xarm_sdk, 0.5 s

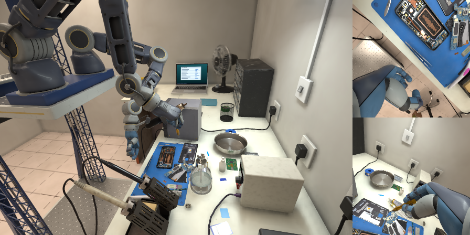R 683 -103 215, 8 38 -92, 98 -21 0, 2, tips 13 31 104, 20 45 105, 5 46 105, -9 32 50. L 487 -125 59, 14 -94 -32, 5 -32 95, 14, tips 14 -21 90, 14 -58 91, 6 -37 62, -9 -34 55. Camera 813 -630 516, -21 87 -45, 98 20 -6
right.set_servo_cartesian([683.5, -102.7, 215.1, 179.7, -22.7, 78.2])
right.set_gripper_position(22)
right.move_thumb(13.1, 31.0, 103.8)
right.move_index(20.3, 45.3, 104.9)
right.move_middle(5.1, 46.1, 105.3)
right.move_ring(-8.5, 32.1, 49.6)
left.set_servo_cartesian([487.2, -125.0, 58.9, 108.6, 0.2, 8.3])
left.set_gripper_position(149)
left.move_thumb(13.9, -20.7, 90.1)
left.move_index(14.1, -57.9, 91.4)
left.move_middle(5.7, -36.9, 62.2)
left.move_ring(-8.5, -33.8, 55.2)

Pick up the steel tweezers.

right.set_servo_cartesian([657.2, -101.2, 136.2, 177.0, -3.6, 70.7])
right.set_gripper_position(0)
right.move_thumb(14.0, 44.0, 98.8)
right.move_index(18.6, 38.9, 102.3)
right.move_middle(4.7, 38.7, 101.7)
right.move_ring(-8.5, 32.0, 49.6)
left.set_servo_cartesian([487.3, -123.7, 22.1, 108.4, 2.8, 10.1])
left.set_gripper_position(148)
left.move_thumb(13.9, -20.7, 90.0)
left.move_index(14.1, -58.0, 91.4)
left.move_middle(5.7, -36.9, 62.3)
left.move_ring(-8.5, -33.8, 55.3)
